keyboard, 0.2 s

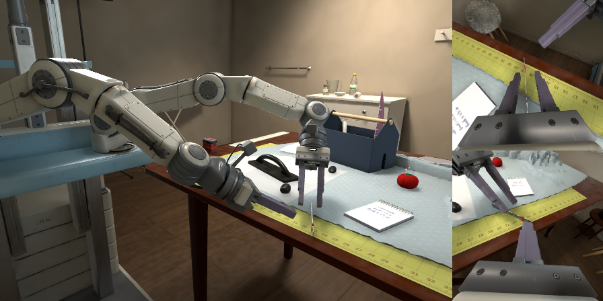R 136 297 572, 85 50 16, 19 0 -98, 0. L 200 303 641, -17 73 -66, -97 0 24, 31. Camera 361, 0 27 96, 100 0 0

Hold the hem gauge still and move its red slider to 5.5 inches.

-
